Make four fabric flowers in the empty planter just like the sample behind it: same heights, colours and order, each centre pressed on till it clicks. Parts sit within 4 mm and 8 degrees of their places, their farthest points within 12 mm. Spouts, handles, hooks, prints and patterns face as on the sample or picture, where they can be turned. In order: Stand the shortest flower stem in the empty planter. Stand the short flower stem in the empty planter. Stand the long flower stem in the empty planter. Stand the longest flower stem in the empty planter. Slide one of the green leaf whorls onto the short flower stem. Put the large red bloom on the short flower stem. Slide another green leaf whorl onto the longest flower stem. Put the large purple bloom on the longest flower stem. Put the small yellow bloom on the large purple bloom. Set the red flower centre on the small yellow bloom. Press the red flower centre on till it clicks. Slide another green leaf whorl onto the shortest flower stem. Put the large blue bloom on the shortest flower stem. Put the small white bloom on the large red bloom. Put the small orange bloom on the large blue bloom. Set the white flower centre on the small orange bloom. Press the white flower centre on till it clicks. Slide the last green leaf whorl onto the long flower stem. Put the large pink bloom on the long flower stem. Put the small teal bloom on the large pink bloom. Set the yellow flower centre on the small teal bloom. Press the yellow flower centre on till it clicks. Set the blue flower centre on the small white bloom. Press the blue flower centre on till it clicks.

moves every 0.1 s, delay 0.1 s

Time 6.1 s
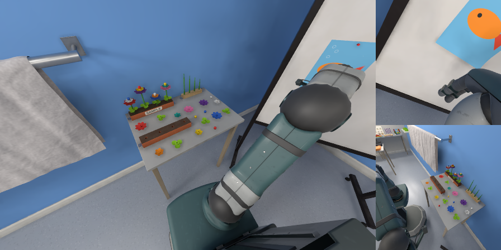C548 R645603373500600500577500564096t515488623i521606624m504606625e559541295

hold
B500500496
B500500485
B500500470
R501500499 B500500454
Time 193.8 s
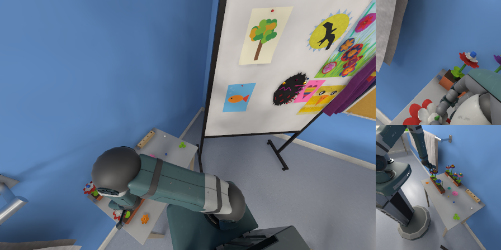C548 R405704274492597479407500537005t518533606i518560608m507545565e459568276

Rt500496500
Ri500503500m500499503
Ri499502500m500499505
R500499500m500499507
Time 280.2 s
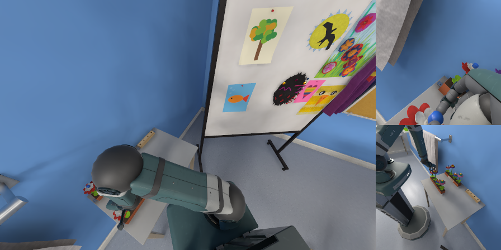C548 R405701274493599487404496526005t518532606i518560608m506544563e461566275

hold
hold
Rt500502499i501497498
Rt500501500i500499500
R500497500500500499500t500498500i500502500
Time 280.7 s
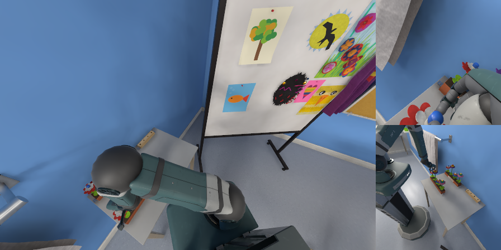C548 R405702274493599487404496526005t518532606i518560608m506544563e460566275

R500494499500500498500t500497500
R500492499500500497500
R500493499i500501500
R500496500500500498500
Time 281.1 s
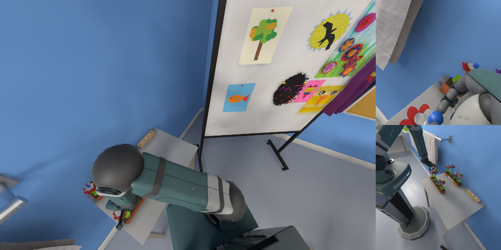C548 R405700274495599487403499526008t518530606i518562608m506544563e462564275

Rt500501500m500499505
R500499500500500500500m500500506
Rm500500506
Rm500500506
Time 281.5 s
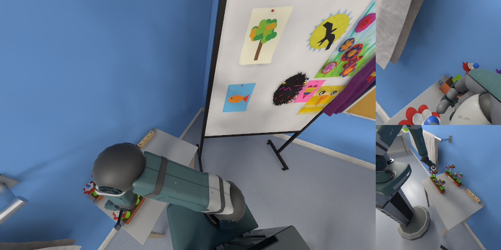C548 R405699274497599487403500526008t518530606i518563608m506544567e463563275

Rt499505500i500495500m500499506
hold
Ri501494499m500500502
Ri501494499
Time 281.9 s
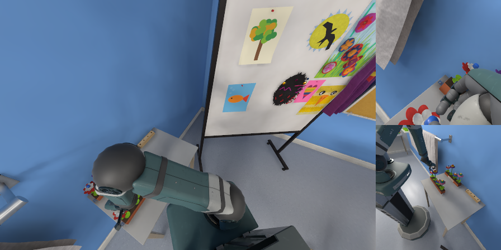C548 R405699274496599486403500526003t518533606i518560608m506543574e463563275

Rt500501500i501495500
Rt500501500i500495500
Rt500502500i500496500
Rt500503500
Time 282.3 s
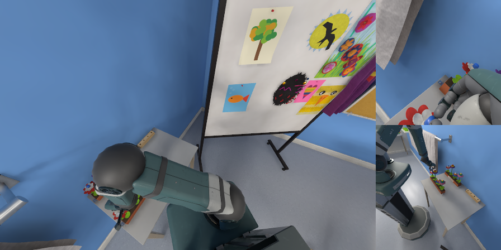C548 R405699274496599486403500526000t517536606i519554608m506543574e463563275

R500500500t500504500
R500501500t500504500
R500503500t500504500
R501505500t500500499
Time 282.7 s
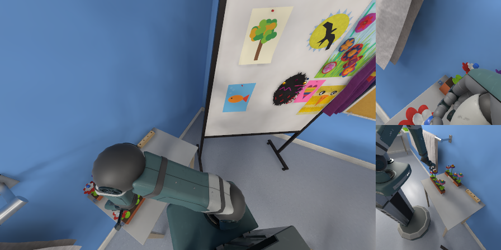C548 R405699274496599486403500526000t517539607i519552608m506543574e462563275

R501508500t501501499i501497499m500500499
R503512500t502510494i503489493m500500497
R504515500t503519489i504482488
R504516500t504523485i505479484m500500497
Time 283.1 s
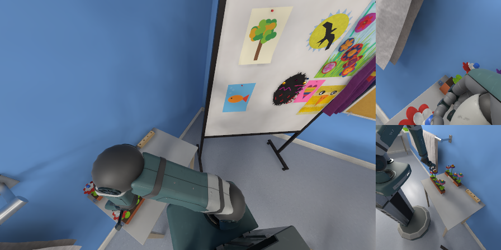C548 R404700274495599487403499526000t518540605i520551606m507543573e461565275

R503516499i505480486m500500497
R503516499m500500497
R503515500m500500497
R503512500m500500497
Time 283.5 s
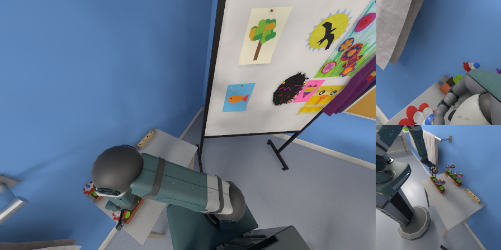C548 R404701274495599487403498526000t518540604i520551605m507543569e460565275

R502508500t500500503i500500503m500500506
R500504500t500501503
R500500500
R500499500t500502502
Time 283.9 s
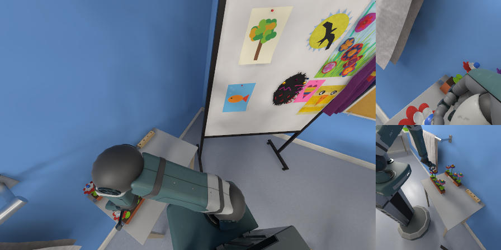C548 R405700274496599486403499526000t518540605i520551606m507543572e461565275

R500499500t500501500
Rt502509494i502490493m500500498
Rt503518487i504482486m500500497
Rt504523482i505478481m500500497
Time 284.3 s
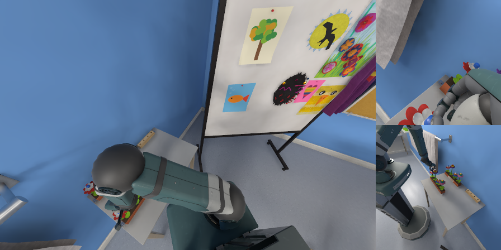C548 R405700274496599486403500526000t517541606i519551608m507543573e462564275

Ri505479483m500500497
Ri505480483
Rt503515489i503488489
Rt501501497i500503497m499500502
Rt500488501i498515500m499499503
Rt500486502i498516501m500499503
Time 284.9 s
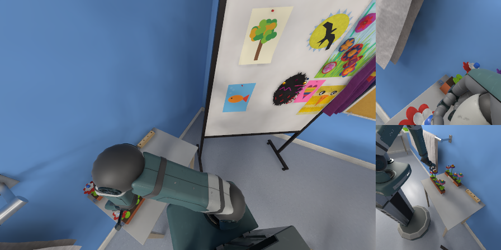C548 R405700274496599486403500526000t518541605i520551606m507543570e462564275

Rm500500502
Rt500494500m500501502
hold
hold
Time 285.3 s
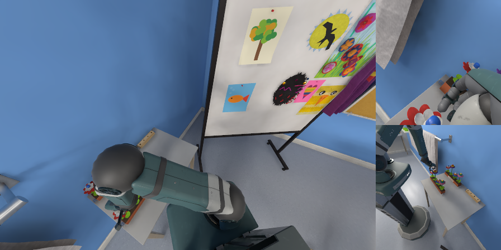C548 R405700274496599486403500526012t518528607i518566607m506543573e462564275

R499501500
R499503500
R499505499
R500506499
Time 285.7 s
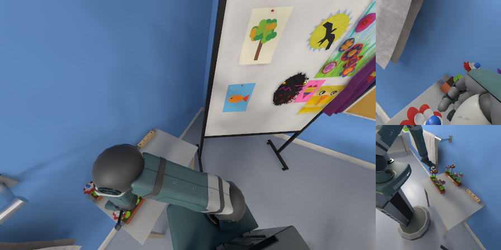C548 R405700274496599486403500526013t518528606i518567607m506544574e462564275

R500505500
R500503501
hold
hold
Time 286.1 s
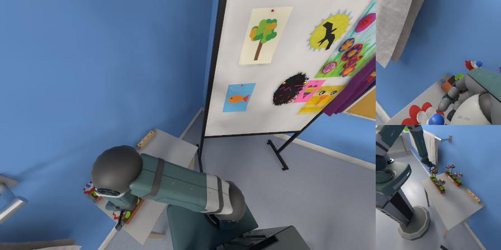C548 R405702274496599486403500526013t518528606i518567607m506544574e460566275

hold
Rt500505500i500495500
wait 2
Ri501495500
Rt500499500i501497500
